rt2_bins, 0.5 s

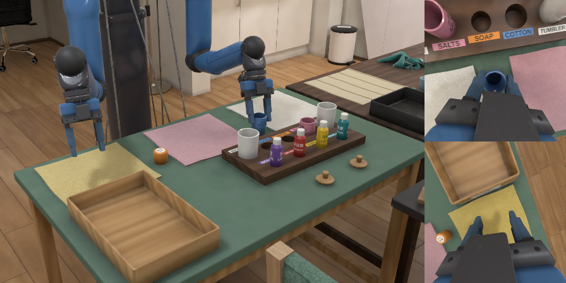R 416 -378 877, 33 -6 -94, -18 -98 0, 60. L 429 189 811, 35 -13 -93, -35 -94 0, 47. Base. Camera 1490 -761 1458, -72 52 -46, 59 81 -1

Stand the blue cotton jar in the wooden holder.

0 128 128 128 128 128 128 92 136 123 160 128 128 122 143 128 128 128
